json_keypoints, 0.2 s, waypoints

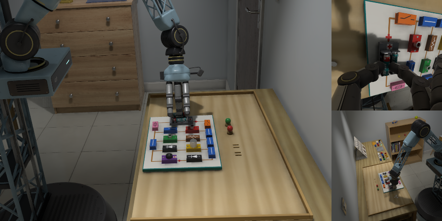R 622 -51 68, 1 -34 -94, -6 -94 34, 7, tips 0 -17 176, 30 111 168, 0 14 178, -30 109 169. Base. Camera 578 -1379 708, -1 90 -43, 100 -2 -6
{"arm": {"points": [621.1, -10.3, 180.8, 622.9, -38.2, 63.3, 621.4, -63.6, 72.4], "thumb": [0.0, -16.7, 175.7], "index": [30.3, 111.5, 167.8], "middle": [0.0, 13.7, 177.9], "ring": [-30.3, 108.7, 169.2]}, "base": [0.0, 0.0, 0.000]}

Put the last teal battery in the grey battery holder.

{"arm": {"points": [621.1, -10.6, 176.1, 622.6, -41.8, 59.8, 621.5, -60.6, 66.6], "thumb": [0.0, -12.2, 174.1], "index": [30.3, 115.6, 164.5], "middle": [0.0, 5.4, 174.7], "ring": [-30.3, 108.4, 169.4]}}
